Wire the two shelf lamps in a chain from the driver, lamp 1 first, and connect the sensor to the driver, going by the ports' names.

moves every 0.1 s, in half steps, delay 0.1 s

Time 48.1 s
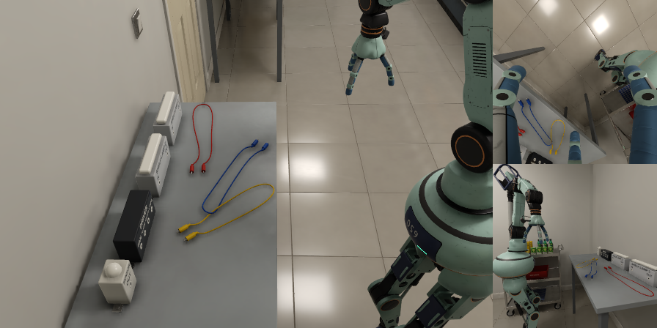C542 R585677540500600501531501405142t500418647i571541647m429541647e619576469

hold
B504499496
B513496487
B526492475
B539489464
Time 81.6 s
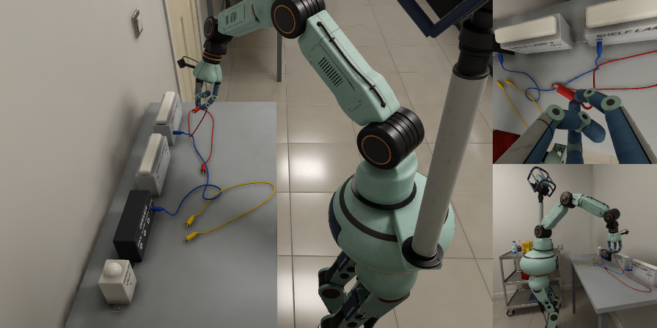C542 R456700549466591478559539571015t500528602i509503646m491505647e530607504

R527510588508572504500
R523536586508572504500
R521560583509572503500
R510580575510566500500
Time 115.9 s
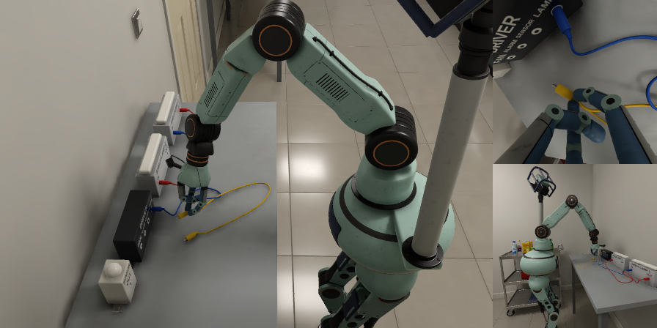C542 R451729455475591468587536535015t500528602i509501645m492502646e515601465

R477512484481568494500
R473512489481564496500
R467510494484552499500
R466508497490538500500
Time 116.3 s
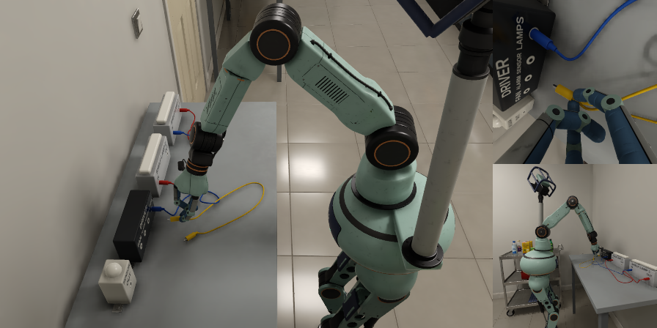C542 R444732452463588471593533481014t500528603i509501645m492502646e513603463

R460508498496520501500
R456510499
R470506499
R490502500
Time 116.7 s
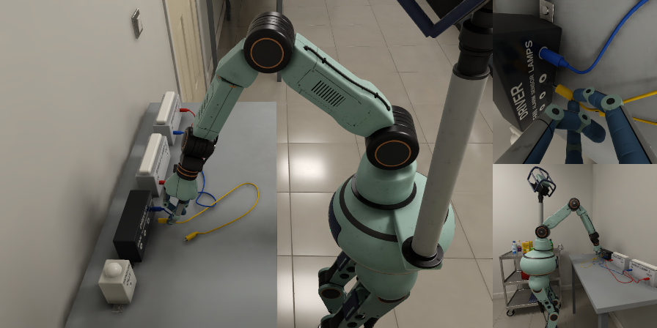C542 R437734452460588473590532472015t500528602i509501645m492502646e510606462

hold
hold
hold
hold
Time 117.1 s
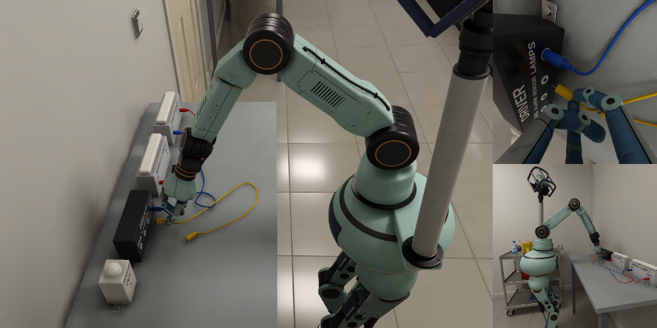C542 R436734452460588473590532472014t500528603i509501645m492502646e509607462

hold
R500498500
hold
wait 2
R489502498500504500500
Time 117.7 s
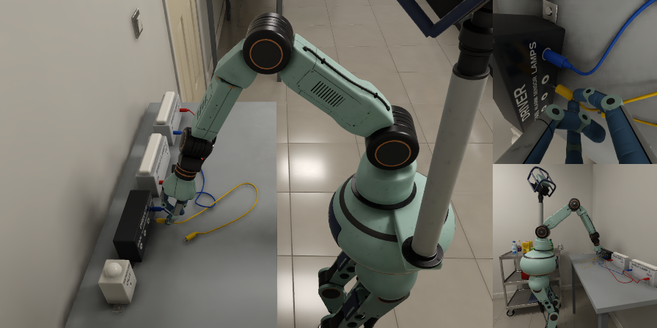C542 R436733452460588473590532472015t500528602i509501645m492502646e510606462

R481504496500506500500
R481504496
R483502500500502500500
R487500502
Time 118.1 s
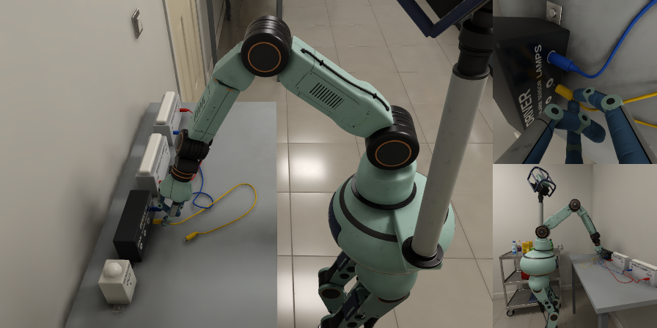C542 R432734451459588474590532470014t500528603i509501645m492502646e508608461

R488498501
R487496499498502508500
R486498500500506514500
R485498503502506518500
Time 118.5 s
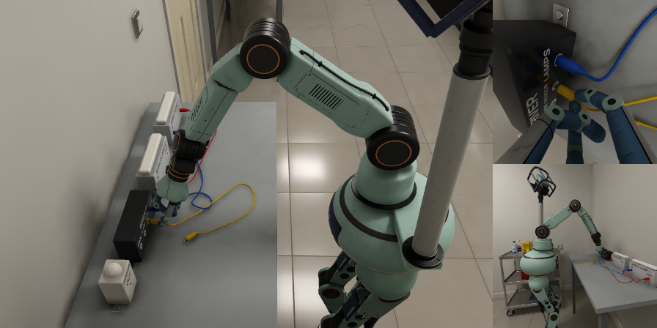C542 R430734451456586474588535468016t500528602i509504646m492505646e508609461

R485496503502506518500
R483496504500506514500
R482496505501506512500
R479496505i488492493m511490493
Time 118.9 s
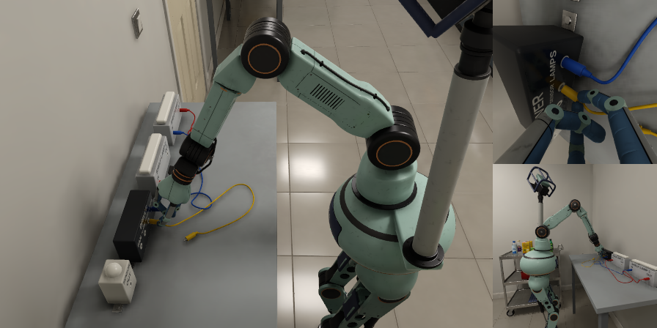C542 R429733452447581477583544465020t500528602i509509646m492511647e508608461

R475496503m510487493
Rm510488493
Ri487492493m510489494
hold
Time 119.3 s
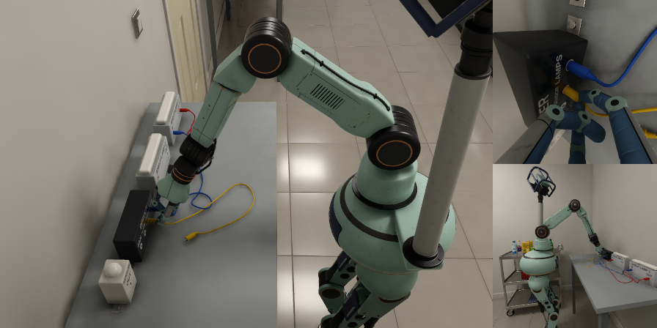C542 R428732453445581478582545464021t500528603i510509647m493512647e508608461

hold
R492504498
R499506498
R505508497
